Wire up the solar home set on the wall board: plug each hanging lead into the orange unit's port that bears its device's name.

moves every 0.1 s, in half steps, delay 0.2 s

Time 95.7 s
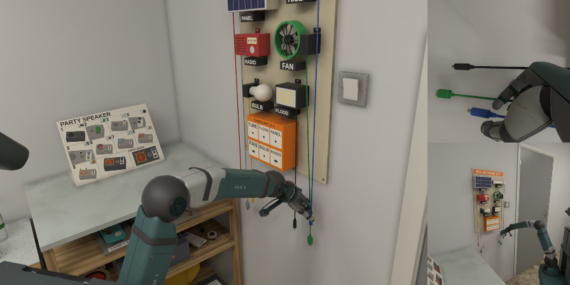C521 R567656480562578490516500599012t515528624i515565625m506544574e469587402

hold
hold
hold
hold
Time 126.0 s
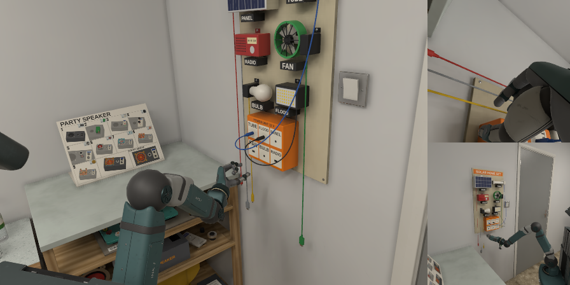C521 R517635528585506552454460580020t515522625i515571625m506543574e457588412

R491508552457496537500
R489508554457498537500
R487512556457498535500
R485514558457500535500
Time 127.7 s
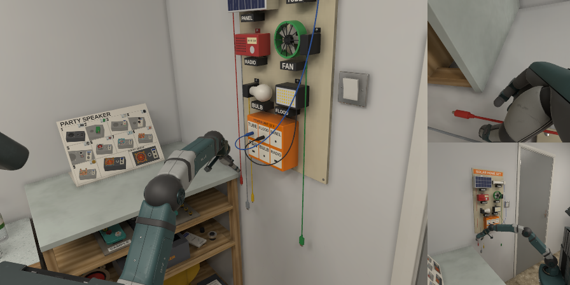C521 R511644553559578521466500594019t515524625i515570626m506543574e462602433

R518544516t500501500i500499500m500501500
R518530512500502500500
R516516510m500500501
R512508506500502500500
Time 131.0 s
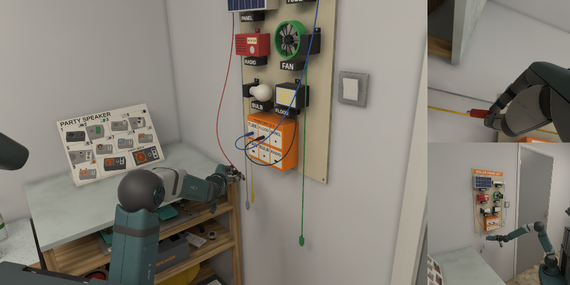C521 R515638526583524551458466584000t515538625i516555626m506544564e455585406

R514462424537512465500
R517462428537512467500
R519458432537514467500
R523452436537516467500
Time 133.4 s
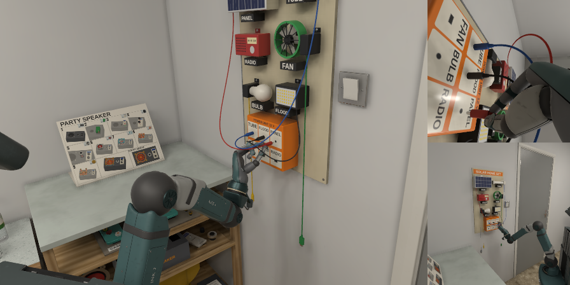C521 R532600495583446516450443565000t515537624i516555626m506544567e462587407

hold
hold
R504500502
R506500504502498502500
R508500506504496502500
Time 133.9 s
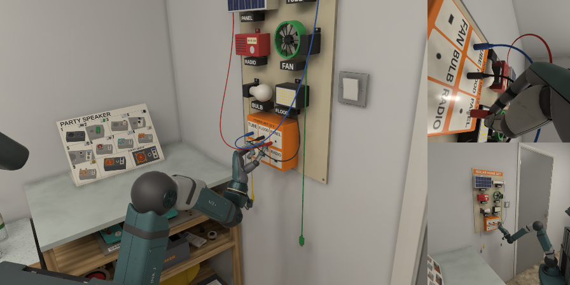C521 R532600495583446516450443565000t515537624i516555626m506544567e462587407

R508498506
R508498506
R506500504
R508502506
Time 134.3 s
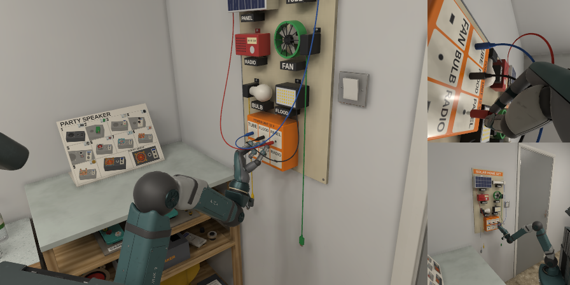C521 R534599496583446516449441563000t515537624i516555626m506544567e463588409

R510502506502498502500
Rt501506499i501493499
R506500504500500500500t502507499i501492498
Rt502507498m500500499
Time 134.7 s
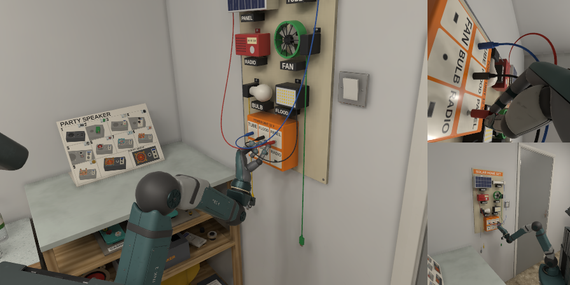C521 R535600497583447517449440562000t514538624i516556626m506544567e464588410

Rt502508498i502491497
R506502502t502509497i502490496
Rt502510497i502488496m500500499
Rt502511497m500500498
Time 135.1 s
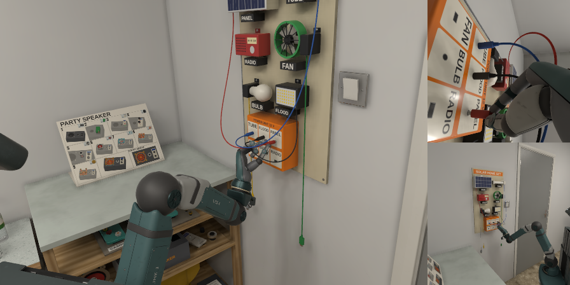C521 R535599497583446516449440562000t514538624i516556626m506544566e464589410

Ri502487496
R508504504m500501498
R512506506
R516506508
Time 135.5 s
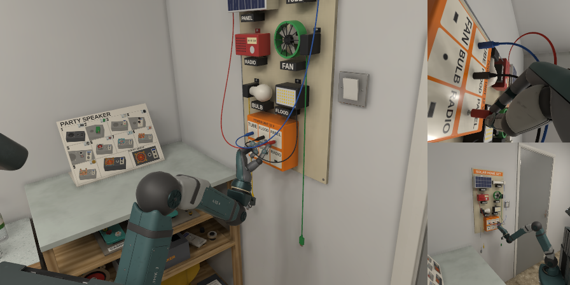C521 R535599497583446516449440562000t514539624i516556626m506544564e464589410

R518506508t502510497i502488496
R520506510500500502500t503508498i502490497m500499501
R522508510
Rm500499502
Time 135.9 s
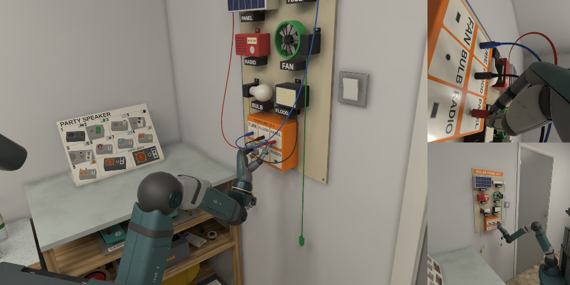C521 R535600497583446516449440561000t513539624i516556627m506545563e466589411

hold
R506500502
R498496500496500502500
R496496498
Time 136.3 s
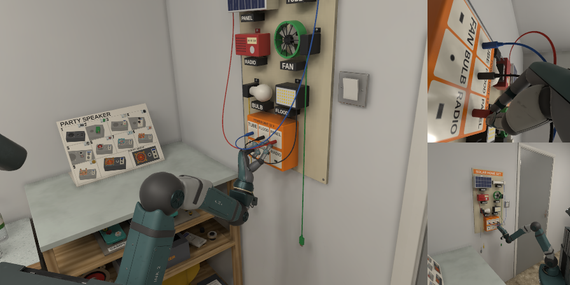C521 R536600498583446516449439561000t513540624i516557627m506544565e466590412

Rt502509497i502488496m500500501
Rt501510497i501487496
Rt501507498i501490497m500500499
Ri501492498m500500499
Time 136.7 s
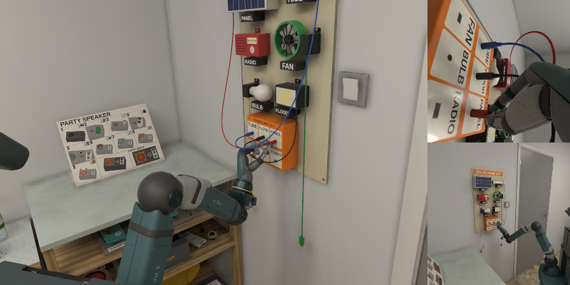C521 R536600497583447517449440562000t515539625i516556627m506544566e465589410

Rt501507498m500500501
Rt501502499i501497499m500500503
Rt501492500i500508500m500500506
Rt501486499i499518500m500499507
Rt500485499i498518498m500500506
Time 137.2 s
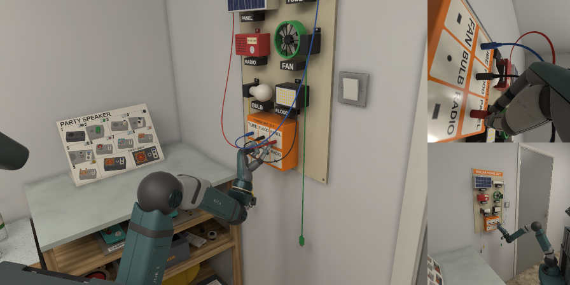C521 R536600498583447517449440562000t515537625i516555627m506544567e465589410

Rt500490499i499512497
Rt500496500i500504498
hold
hold
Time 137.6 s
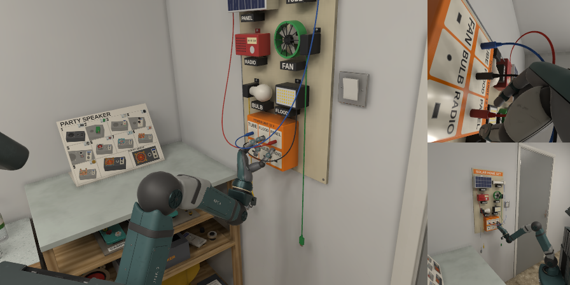C521 R536600497583447517449440562020t515523624i515572625m506544574e465589410

hold
R498502500
R494508500
R488516498
R484526496500498500500
R480536494502496500500
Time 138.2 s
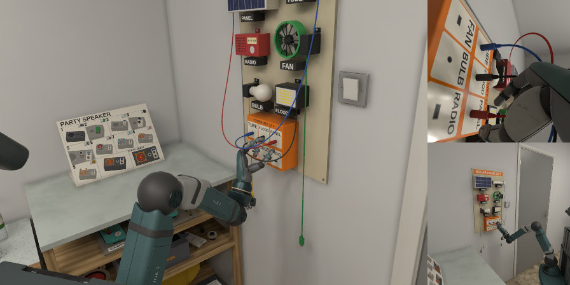C521 R535601497583447517449440562021t515522624i515572625m506544574e465589410

R480552490500494502500
R482566484500492508500
R493580472498484520500
R509588462499478532500
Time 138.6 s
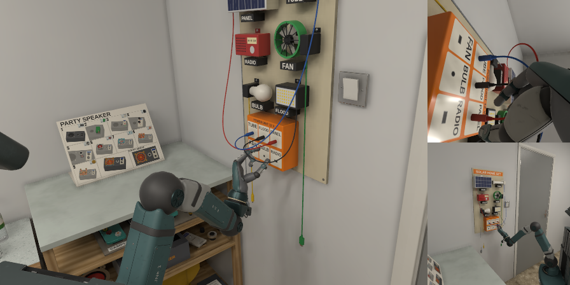C521 R531610496583448520448439560021t515522624i515572625m506544574e465590412

R525582453499476544500
R537572451501476550500
R543558453501480554500
R547550459501484556500
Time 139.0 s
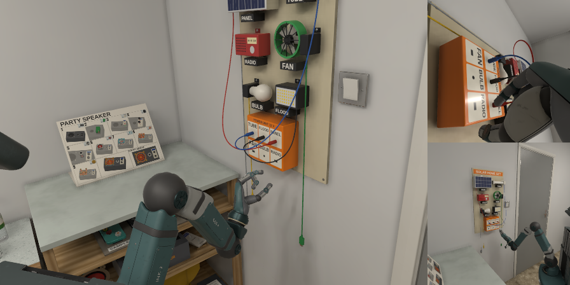C521 R534630487590475535459425552021t515522624i515572625m506544574e468590410

R545542461503486558500
R545538465505488558500
R541536469505492558500
R539534473505494558500
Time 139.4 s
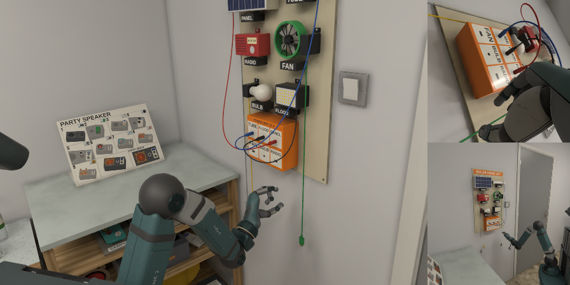C521 R542640481589507544483414547021t515522624i515572625m506544574e467587405

R538534477505498560500
R536536481505500560500
R534534483505502558500
R530534487505504558500
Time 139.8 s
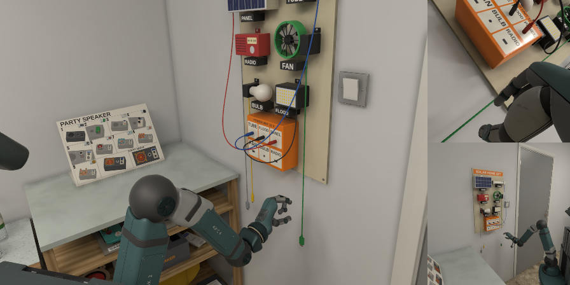C521 R550649476577541549519412544021t515522624i515572625m506544574e464585398

R528534489505506558500
R526534493505508558500
R526536495505510558500
R522536500505512558500
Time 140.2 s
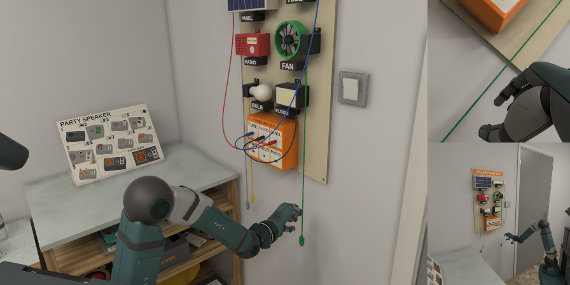C521 R555658474556567549555426538021t515522624i515572625m506544574e462583395

R520536502505514556500
R518538506503516556500
R516540508503518556500
R514538510503520554500
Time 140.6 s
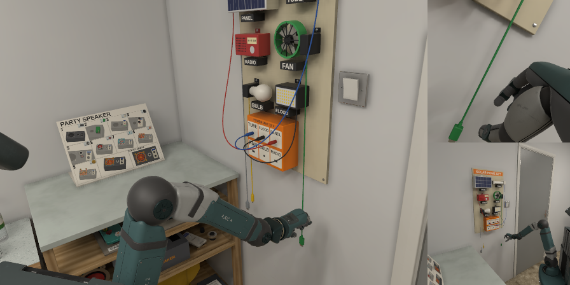C521 R558666474529583548584453529021t515522624i515572625m506544574e464584395

R510534510501520546500
R508528510499518540500
R504520508499514530500
R504516506500510520500
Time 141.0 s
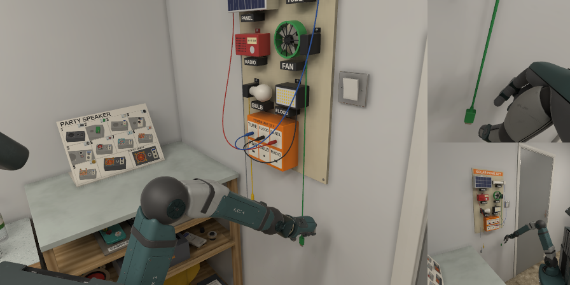C521 R560674477504588547598487515021t515522624i515572625m506544574e469586399

R502508504500506510500
hold
hold
hold
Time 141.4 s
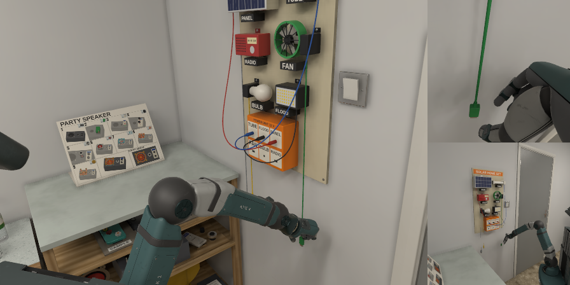C521 R560676478496588547600500509021t515522624i515572625m506544574e472588401

R506510504
R512520508
R514530520500498500500
R513532530
R509526532500496500500
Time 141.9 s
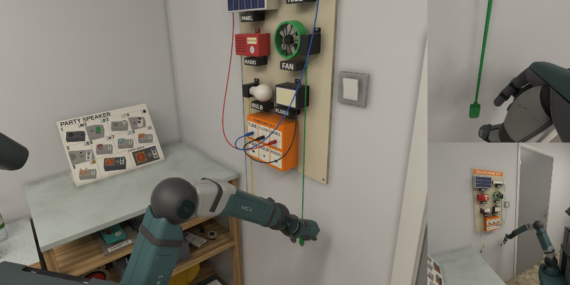C521 R561678479496588547600500509021t515522624i515572625m506544574e474589403

R503516528
R498506522500496498500
R498502516
R498500508
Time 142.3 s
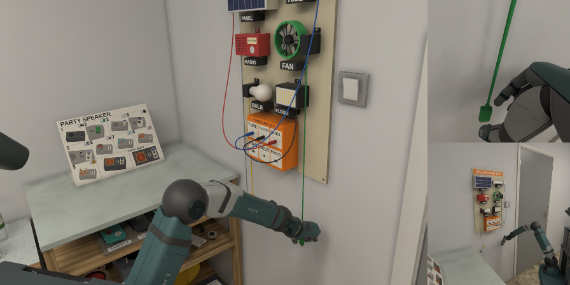C521 R563684485495588547599500511021t515522624i515572625m506544574e479593408

hold
hold
hold
Rt500506500i500497501
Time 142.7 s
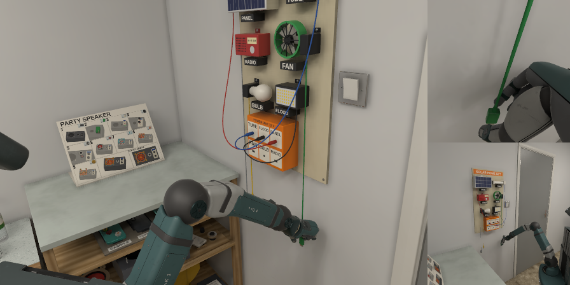C521 R563684487495588547599499513021t515522624i515572625m506544574e479594408

R500498500500502502500
Rt500506500i500496500
Rt500505500i500494500
Rt500504500i500494500
Rt500504500i500495500
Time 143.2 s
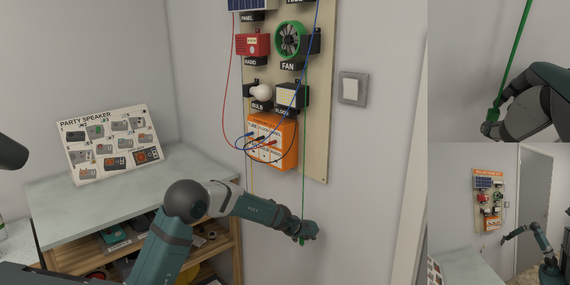C521 R563684487494588547599500512013t515528624i516568626m506544574e479594408

Rt500504500i500494500
Rt499504500i500494500
Rt499504500i500494500
Rt500505500i501493500
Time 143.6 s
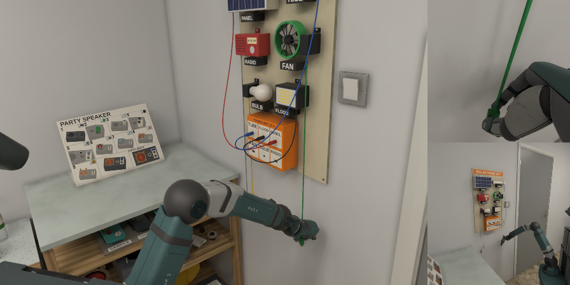C521 R563684487494588547599500512004t516533625i516561626m506544574e479594408

Rt500501500i500496500
Rt501507498i502491497m500500499
Rt502515494i503485493m500500497
Rt502521491i503481491
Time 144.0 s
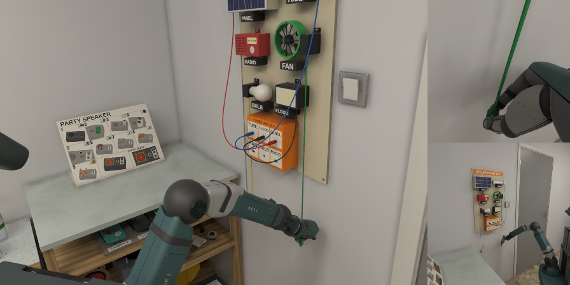C521 R563684487494588547599500512001t515535625i516557627m506544574e479594408

Rt502520492m500500497
Rt502520492i504481492m500500497
Rm500500497
Rm500500497
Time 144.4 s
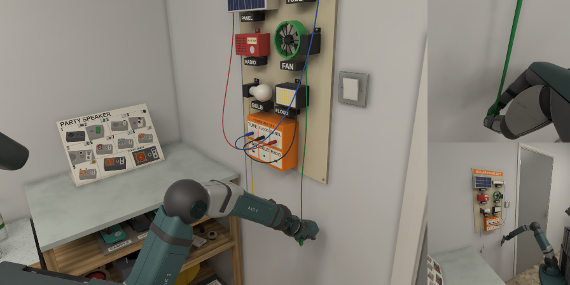C521 R563684487494588547599500512000t515537624i516556625m506544571e479594408

hold
Rt505518493i497481491m500500497
hold
Rt508518493m500500497
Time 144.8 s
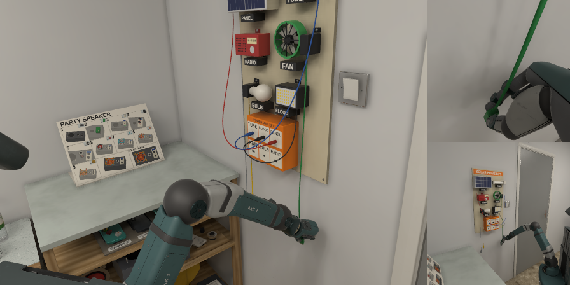C521 R563684487494588547599500512000t512538623i521555626m506544567e479594408

Rt507519493i503481492m500500497
hold
hold
hold
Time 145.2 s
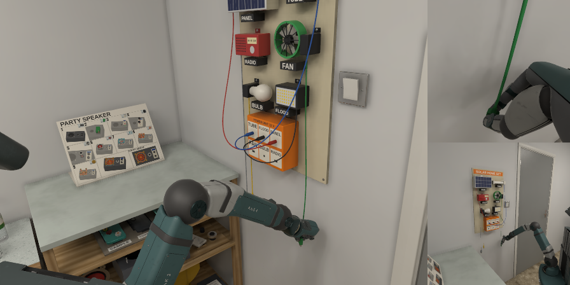C521 R563684487494588547599500512000t517537624i516556625m507544564e479594408

hold
Rt501520493m500501499
hold
hold
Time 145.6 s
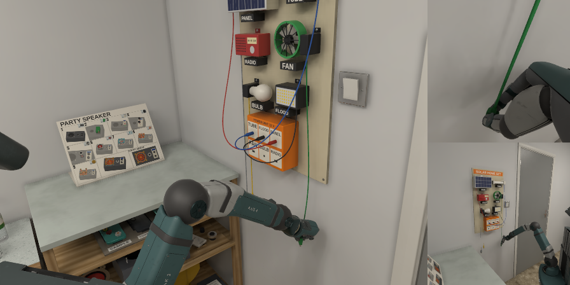C521 R563684487494588547599500512000t518537624i516556625m507544563e479594408

hold
hold
hold
R490492502504496492500
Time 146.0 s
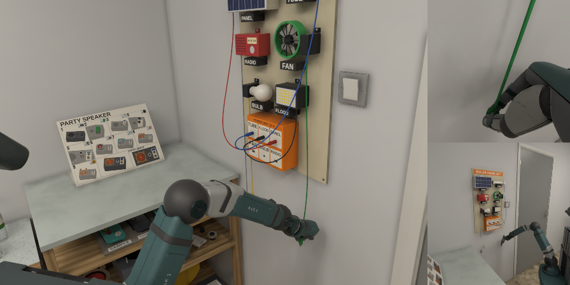C521 R563684487494588547599500512000t517537624i516556625m507545562e479594408

R480482506508494484500
R468472509512490478500
R460466511513488472500
R450456513517484464500
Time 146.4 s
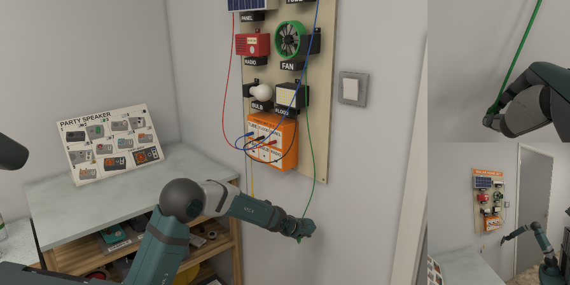C521 R560681488499587550599492515000t517537624i516556625m507545562e477592407

R444450515519484458500t500519492
R440450517521484456500
R440450519521484456500
R438448521521484456500
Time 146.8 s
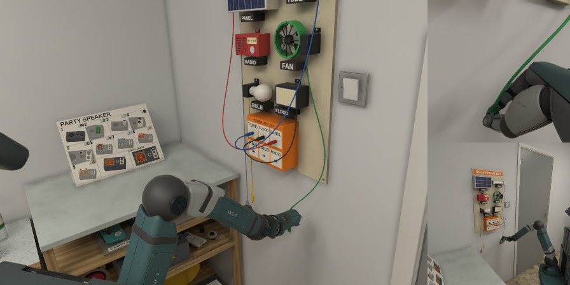C521 R549670491518576563588460523000t517537624i516556625m507545562e467587402

R438450523521484456500
R436450525521486456500
R439448527521486456500
R437446531521488454500
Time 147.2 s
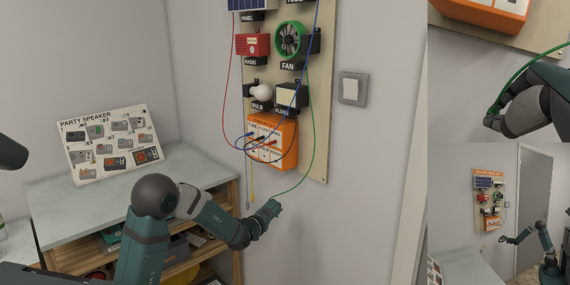C521 R539660495531560574570433524000t516537624i516556625m507545562e464586402

R437446533521488454500
R439442537521490454500
R439436541523492454500
R445430547523494456500
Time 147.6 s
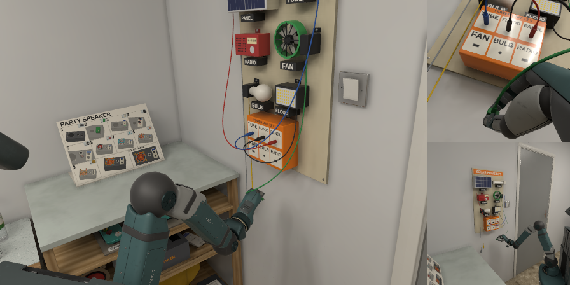C521 R527647501541536584543411518000t516537624i516556625m507545562e462586405

R453426551521498458500
R469426553517502464500
R485428550515502472500
R501436540512502482500
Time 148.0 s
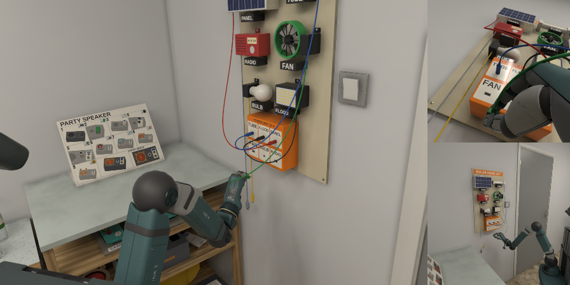C521 R516631511546509588512401504000t516537624i516556625m507545562e462588411

R509448532506502490500
R514462522502502494500
R516474514502502498500
R512488508
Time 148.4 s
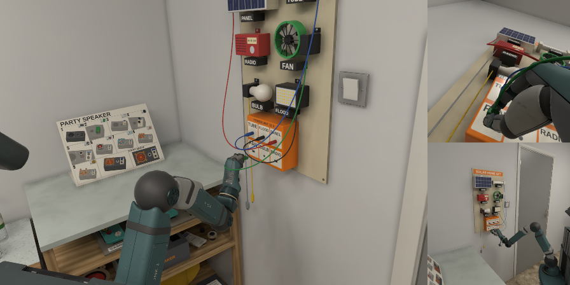C521 R517618519548498587500400498000t516537624i516556625m507545562e462590414

hold
R500500500
hold
hold
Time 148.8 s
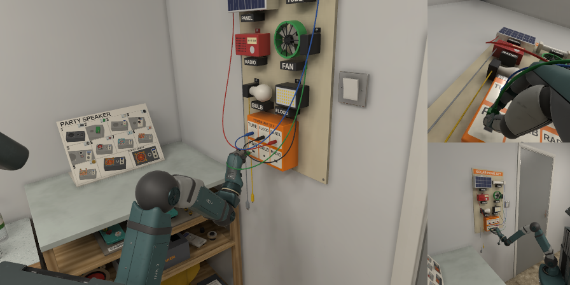C521 R519616520549497587500400497000t516537624i516556625m507545562e463590414

hold
R504500502500502498500t500519493i504480492
R506502504502502496500
R508502504504504494500
R508502504
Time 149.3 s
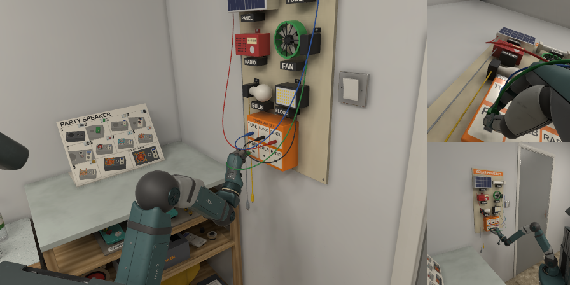C521 R519616520549497587499400497000t516537624i516556626m507545562e463590414

R506502504502502498500
R506500504
R508500506
R510500506
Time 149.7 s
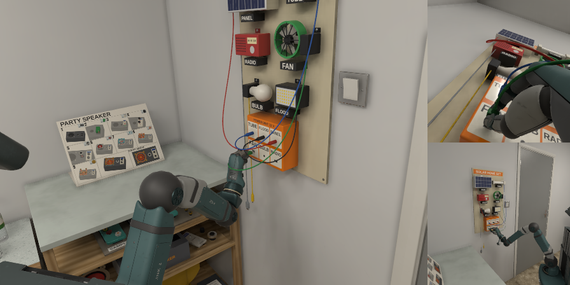C521 R521617521551494586496400495000t515537624i516556626m507545562e464592417

R508502504
hold
hold
R506502504t502529486i506471484m500500501
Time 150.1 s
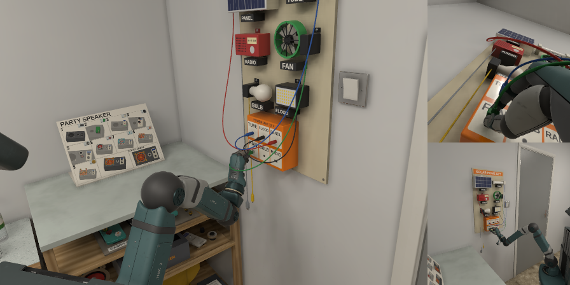C521 R522616522551494586496400495000t516537624i516556626m507545562e465592417

Rt504539478i508462475
R508502504t504540477i508461474
R510502504
R512504508
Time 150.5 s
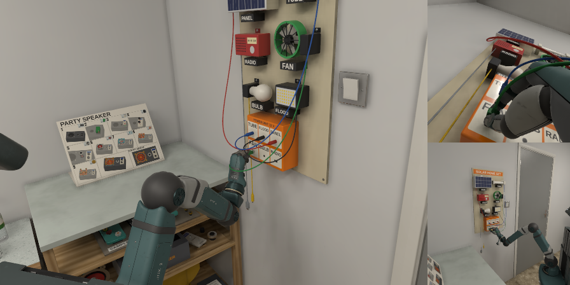C521 R522617522551493586496400495000t516538624i516555625m507545563e465592417

R514506510i508461474
R518506512500502500500
R518508514
R520510514
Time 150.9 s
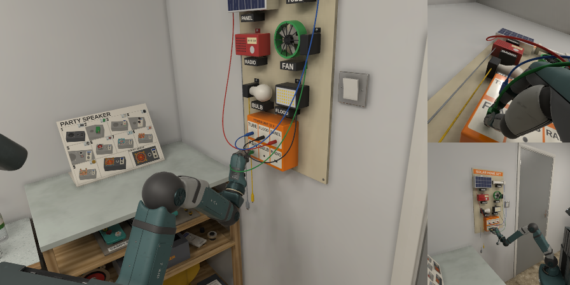C521 R523617522551493586496400494000t516538624i517556625m507545563e465593418

R518508512
R518508512498500502500t505538478m500500499
hold
hold
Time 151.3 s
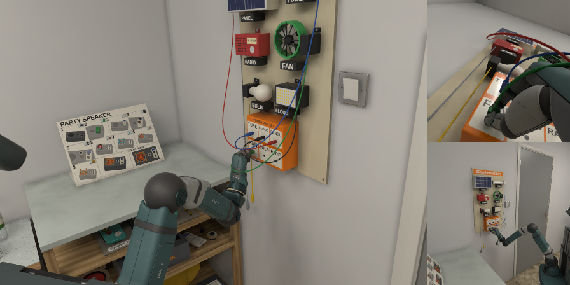C521 R524617523551492586496400494000t516539623i517556626m507545563e466594419

R506504504
R496500498498500502500
R496500498
R498500498
R498500498500500500500
